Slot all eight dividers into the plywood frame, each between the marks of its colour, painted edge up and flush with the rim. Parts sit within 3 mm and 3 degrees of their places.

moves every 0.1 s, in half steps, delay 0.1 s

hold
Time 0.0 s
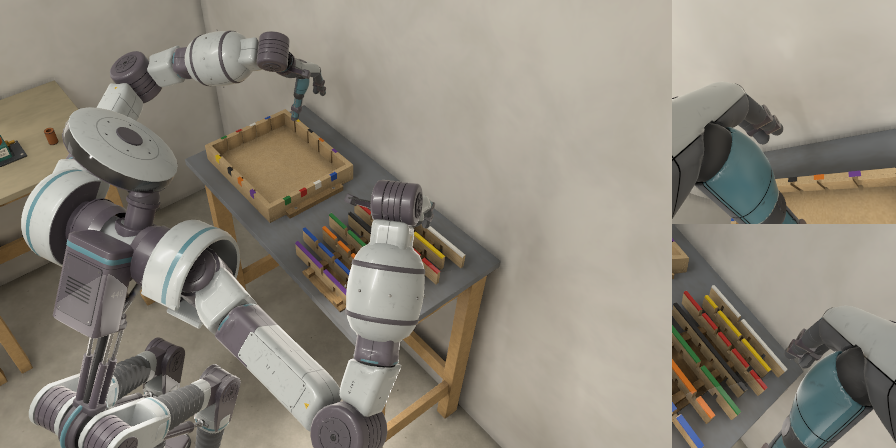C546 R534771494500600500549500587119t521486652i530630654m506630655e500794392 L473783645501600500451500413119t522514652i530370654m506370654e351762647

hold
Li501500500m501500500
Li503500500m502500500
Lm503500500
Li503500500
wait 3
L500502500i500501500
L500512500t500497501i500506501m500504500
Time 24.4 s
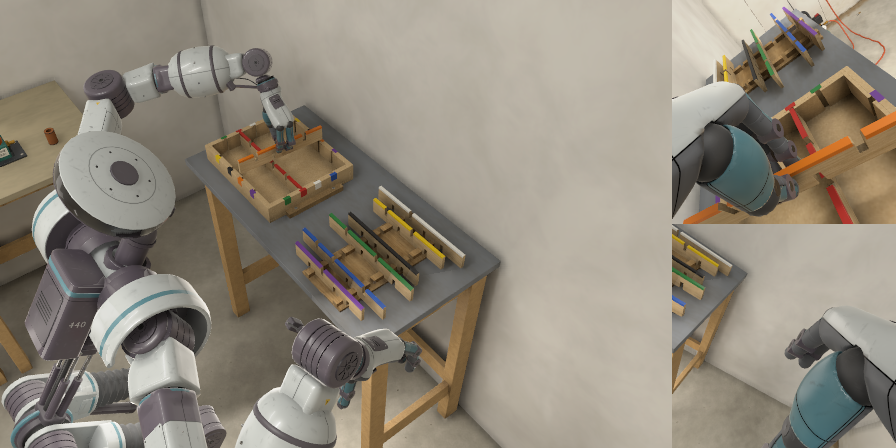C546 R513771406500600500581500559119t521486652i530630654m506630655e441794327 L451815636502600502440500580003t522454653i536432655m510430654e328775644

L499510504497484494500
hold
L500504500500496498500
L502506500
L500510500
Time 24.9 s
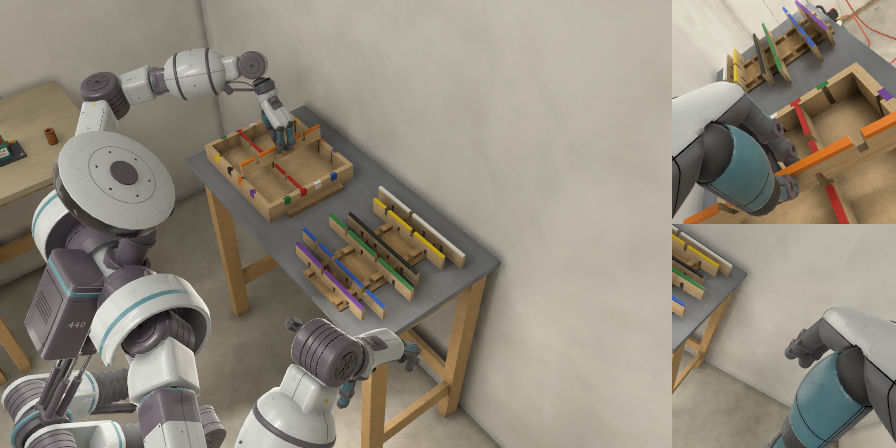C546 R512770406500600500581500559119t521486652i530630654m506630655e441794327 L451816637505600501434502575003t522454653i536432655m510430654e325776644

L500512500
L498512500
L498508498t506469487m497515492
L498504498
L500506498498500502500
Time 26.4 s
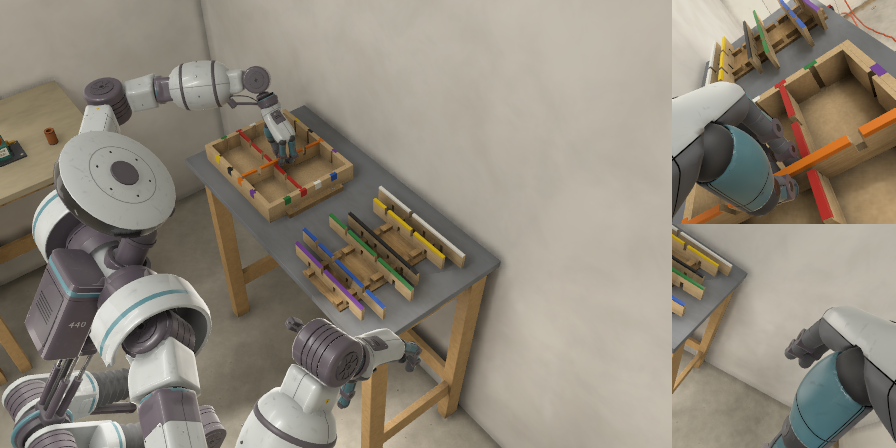C546 R513771406500600500581500559119t521486652i530630654m506630655e441794327 L451830637502600500434502575003t522454653i536432655m509430654e326781644

L500508500t507469487i494517492
hold
L500502500
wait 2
Lt504484495i499509497m499508497
L500500500t499500500i501500500m500501500
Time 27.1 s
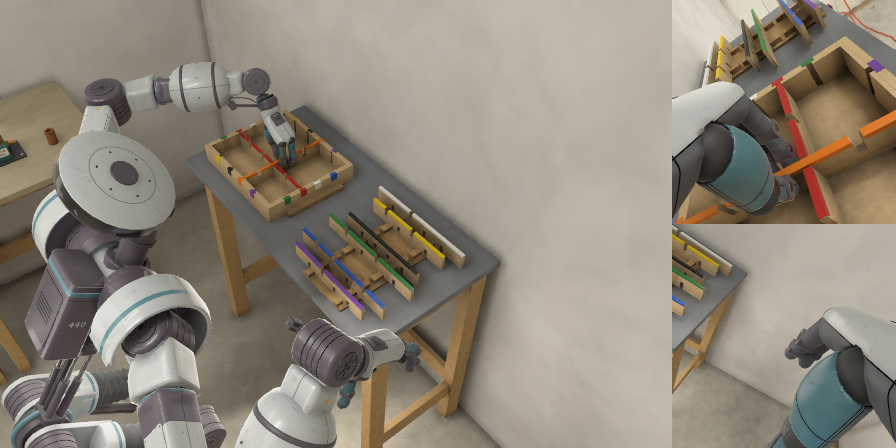C546 R513771406500600500581500559119t521486652i530630654m506630655e441794327 L450831637502600500435502576003t521454653i532432655m509431654e325782644

Lt500501500i500499500m500499500
L500500500
L500498500t500500499i499499500m500499500
L500494500m500499500
L500482500t501504500i499495500m500495500
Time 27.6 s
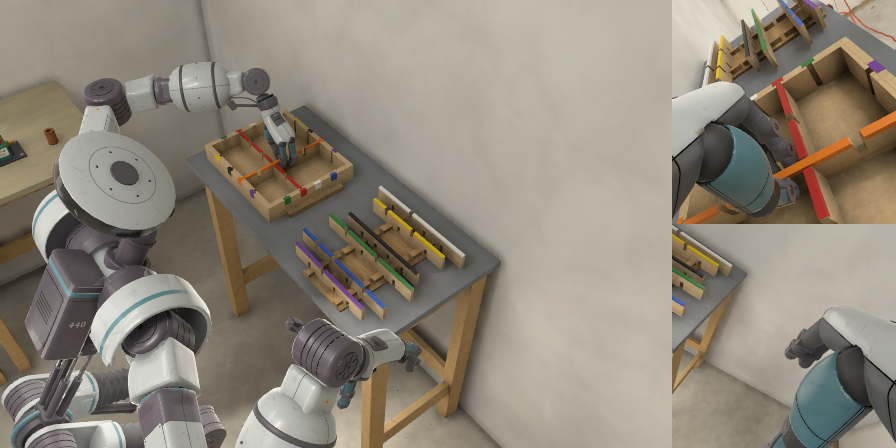C546 R513771406500600500581500559119t521486652i530630654m506630655e441794327 L450831637502600500434502575007t521457653i533430655m509429654e325782644

L502466498i500494500m500494500
L506448489500496500500i501495500m500496500
L512438474500488500500t500501500m500499500e504476499
L527446439500476500500e498472498
L541464407500464500500t500499500e506476499
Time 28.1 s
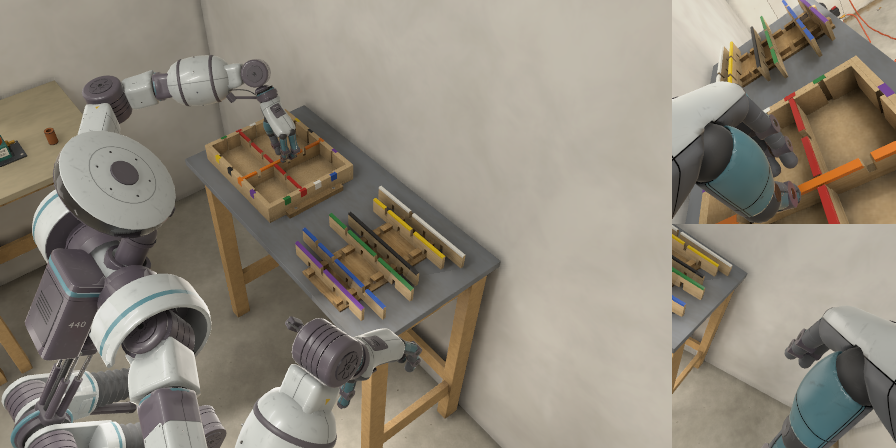C546 R513771406500600500581500559119t521486652i530630654m506630655e441794327 L452820634502600500432502573017t522461653i533424655m509423655e326778644

L549484392500458500500e514478500
Re496496499 L550496387498456500500e522472501
L550500385498456500500
L550500385500456498500
L550504385500456498500e562462497
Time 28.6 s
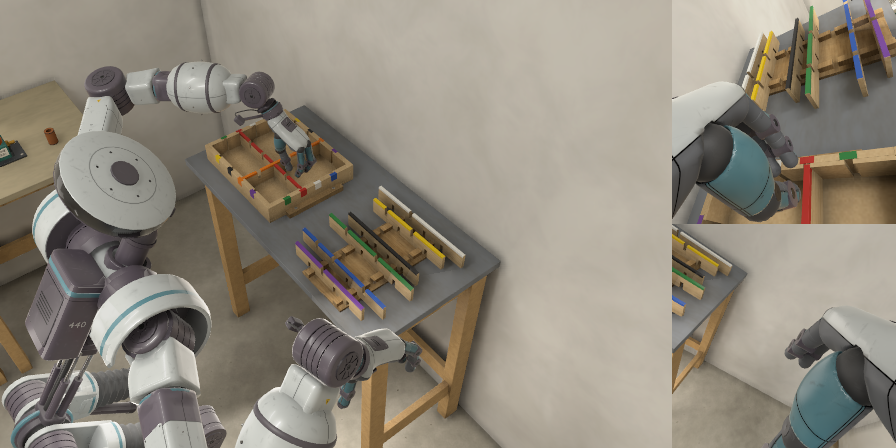C546 R513770406500600500581500559119t521486652i530630654m506630655e441794327 L464815607501600500410501543016t522460653i533424655m509424654e331771644

L552502385500456498500
L551502383500456498500
L551502383500456500500
L550500385500456500500e625454473
L552500387500456498500e636454462
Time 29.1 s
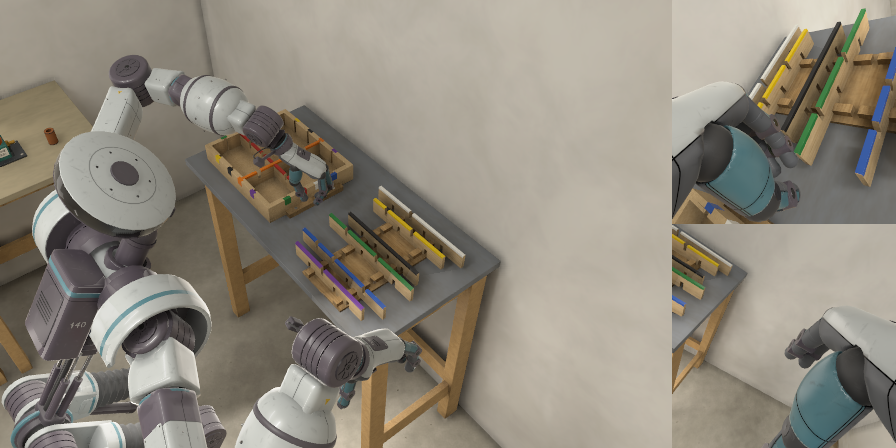C546 R513771406500600500581500559119t521486652i530630654m506630655e441794327 L477816577500600500400500504016t522460653i533424655m509424654e354761642

L552502387500456498500e644454448
L550502385500456500500e648458438
L550500385500456500500e648458423
L550500389500458498500e643464412
L544502402500462500500e623468413
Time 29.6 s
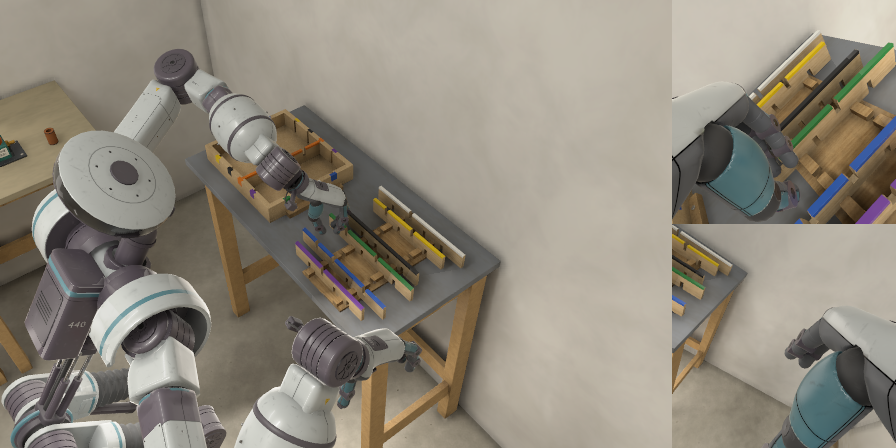C546 R513771406500600500581500559119t521486652i530630654m506630655e440794327 L490816546501600499407500464016t522460653i533424655m509424654e392749627

L535500420500468500500
L524498444500478498500
L515500461500486500500
L508500483500492500500
L503500493
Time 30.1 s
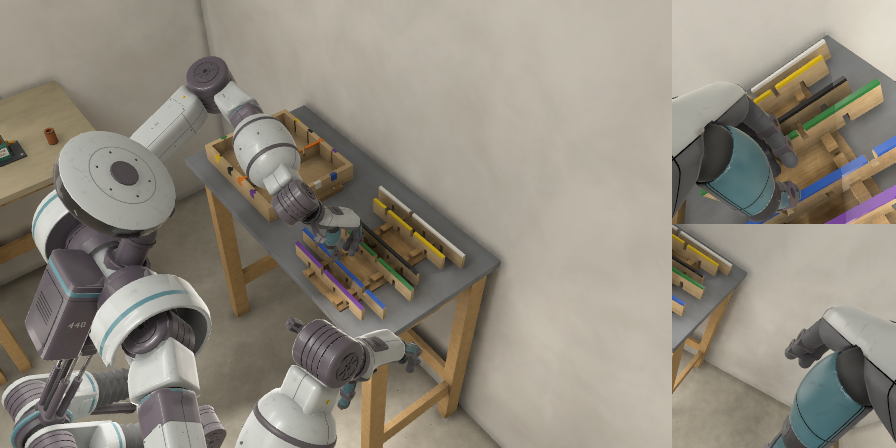C546 R513771406500600500581500559119t521486652i530630654m506630655e440794327 L498816527501600499419500441016t522460653i533424655m509424654e415744609

hold
L500500500
L500502502
L497512505
L493524507
L491534509e496512511
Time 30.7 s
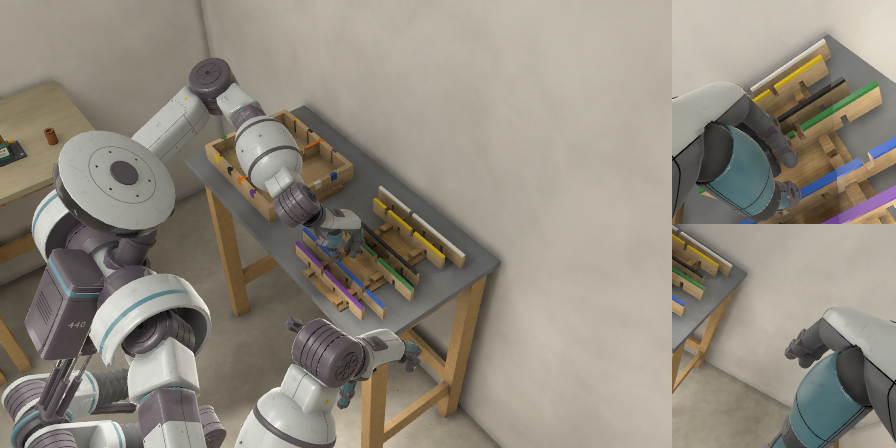C546 R513771406500600500581500559119t521486652i530630654m506630655e440794327 L499817526501600499420500440016t522460653i533424655m509424654e416745608

L492538511e497514509
L495538507e501520508
L496536503e505518503
L500530500
L500522500
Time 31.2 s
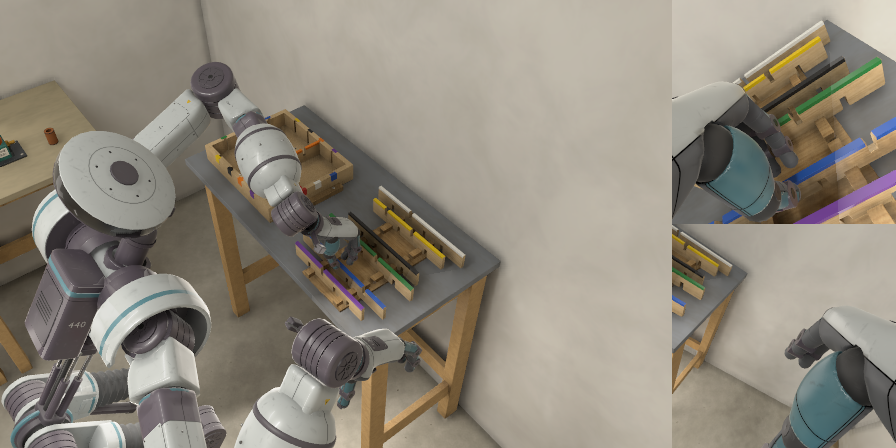C546 R513771406500600500581500559119t521486652i530630654m506630655e440794327 L497827528501600499420500440016t522460653i533424655m509424654e416749610

L500516500
L500510500
L500506500
hold
hold
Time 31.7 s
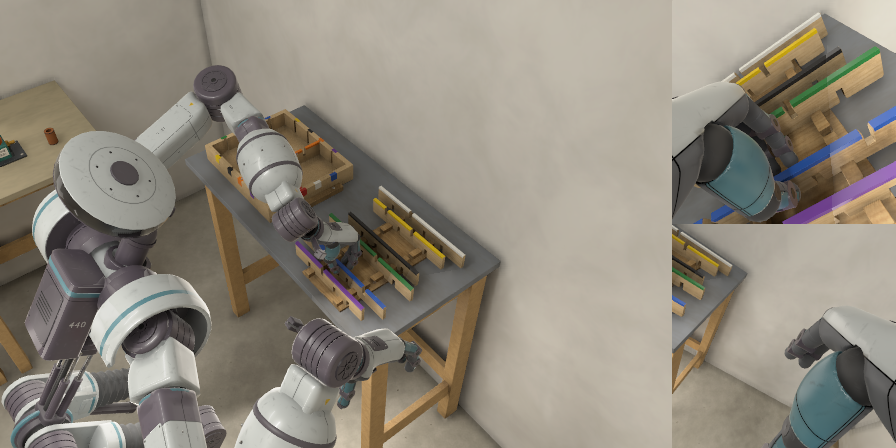C546 R513771406500600500581500559119t521486652i530630654m506630655e441794327 L497831528501600499420500440016t522460653i533424655m509424654e417751610

hold
L498500500t500496500i500505499m500503500
L498500498t500495500i500507499m500505500
L498500498t500495500
Lt500495500i500505500m500505500
Lt500500499i500499500m500505500
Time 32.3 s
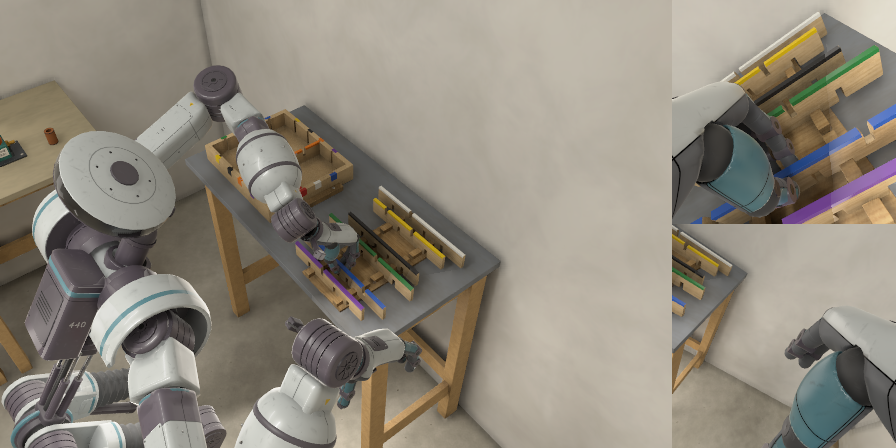C546 R513771406500600500581500559119t521486652i530630654m506630655e441794327 L496831528501600499420500440007t522456654i534429655m509428655e417752610

Lm500502500
Lt501487496i499506498m500504497
Lt502475492i498512496m499509495
Lt504467487i497516494m499514492
L500496500
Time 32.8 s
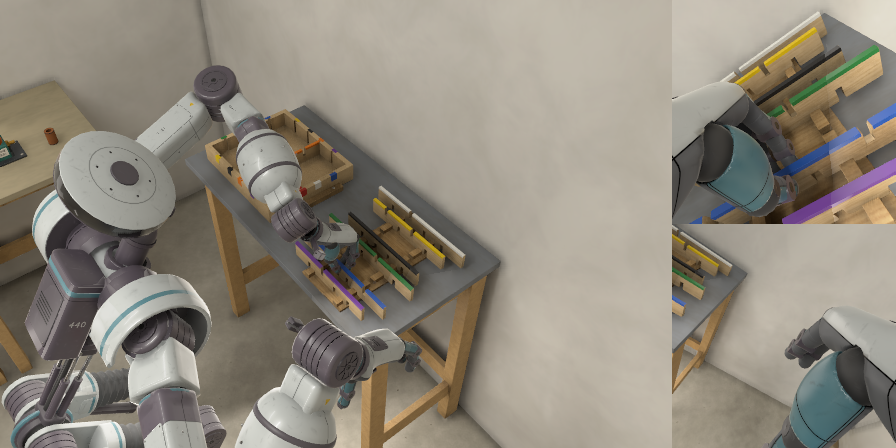C546 R513771406500600500581500559119t521486652i530630654m506630655e441794327 L496831528501600499420500440003t522454653i534430655m509430654e417752610

L500484500t503471488i497516494
L500466500
L500442500e486464498
L497424509e476456502
L488420540e451460521
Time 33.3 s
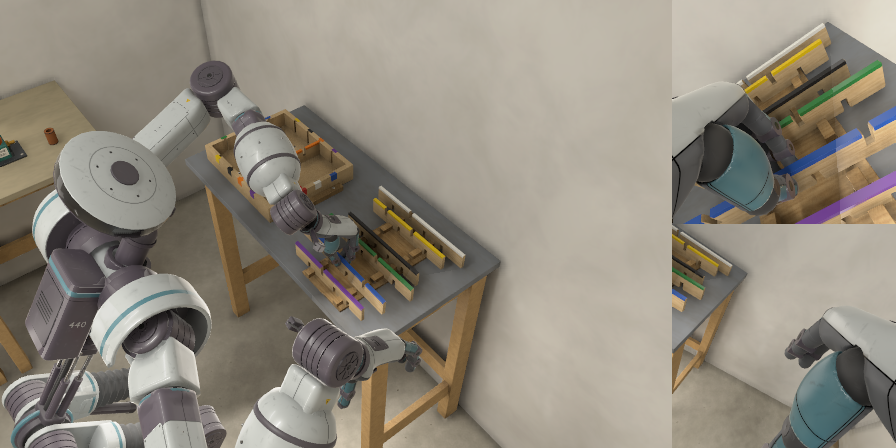C546 R513771406500600500581500559119t521486652i530630654m506630655e440794327 L497822528501600499420500440003t522453653i534430655m510430654e415748610

L477432578e424474546
L471456607500500502500e408494562
L467480620e401510567
L466498622e397520566
L468500622e394522560
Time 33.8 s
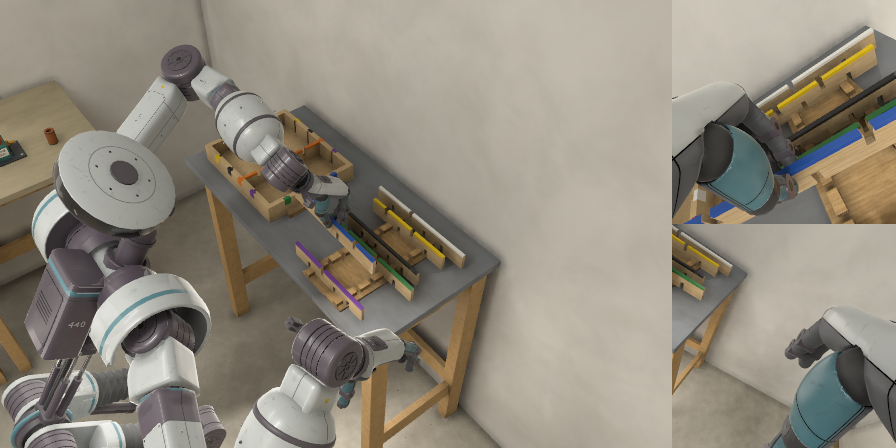C546 R513771406500600501581500559119t521486652i530630654m506630655e440794327 L490809553501600499420500440003t522453653i534430655m510430654e395743622

L468500622502500502500e398524551
L466498622e398526546
L466500622e399528539
L466500622e400528533
L466498622e405528526
